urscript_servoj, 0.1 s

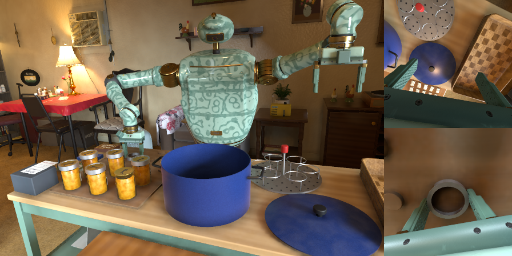R joints 66 86 -87 129 90 -81 -112, 325 -378 803, 0 -1 -100, 5 -100 1, 69. L joints 135 55 -109 73 156 -135 66, 522 434 1143, 0 0 -100, 0 100 0, 110. Torso joints 278. Base. Camera 1428 199 1282, -93 -24 -28, -23 97 -5
servoj([1.1534, 1.4995, -1.5176, 2.2515, 1.5735, -1.4137, -1.9600]) # right
rq_move(94) # right
servoj([2.3634, 0.9674, -1.9029, 1.2687, 2.7194, -2.3529, 1.1586]) # left
rq_move(0) # left
set_torso([0.278])
set_base([0.000, 0.000, 0.0000])

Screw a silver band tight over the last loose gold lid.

servoj([1.1711, 1.5179, -1.5004, 2.2750, 1.6106, -1.4455, -1.9531]) # right
rq_move(120) # right
servoj([2.3640, 0.9686, -1.9030, 1.2699, 2.7194, -2.3531, 1.1589]) # left
